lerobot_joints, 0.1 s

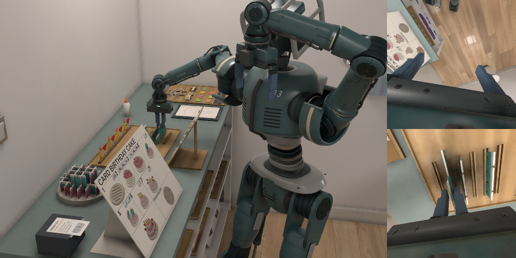R joints 89 129 -113 90 -89 66 -78, 68 -673 72, -1 -1 -100, 63 -78 0, 13. L joints 160 35 -114 96 -34 106 -123, 314 161 540, 0 0 -100, 0 100 0, 110. Torso joints 481. Base. Camera 1218 1054 1001, -56 -72 -42, -79 62 -1
{"right_j1.pos": 88.6, "right_j2.pos": 128.7, "right_j3.pos": -113.2, "right_j4.pos": 89.7, "right_j5.pos": -89.4, "right_j6.pos": 65.7, "right_j7.pos": -78.1, "right_grip.pos": 12, "left_j1.pos": 159.6, "left_j2.pos": 35.3, "left_j3.pos": -113.6, "left_j4.pos": 96.3, "left_j5.pos": -33.8, "left_j6.pos": 105.7, "left_j7.pos": -123.0, "left_grip.pos": 100, "t1.pos": 481.2, "forward.pos": 0.0, "left.pos": 0.0, "turn_left.pos": 0.0}

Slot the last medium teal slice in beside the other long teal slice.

{"right_j1.pos": 88.7, "right_j2.pos": 128.5, "right_j3.pos": -113.6, "right_j4.pos": 89.5, "right_j5.pos": -89.4, "right_j6.pos": 65.4, "right_j7.pos": -78.1, "right_grip.pos": 12, "left_j1.pos": 159.6, "left_j2.pos": 35.3, "left_j3.pos": -113.6, "left_j4.pos": 96.2, "left_j5.pos": -33.8, "left_j6.pos": 105.7, "left_j7.pos": -123.0, "left_grip.pos": 100, "t1.pos": 481.2, "forward.pos": 0.0, "left.pos": 0.1, "turn_left.pos": 0.0}
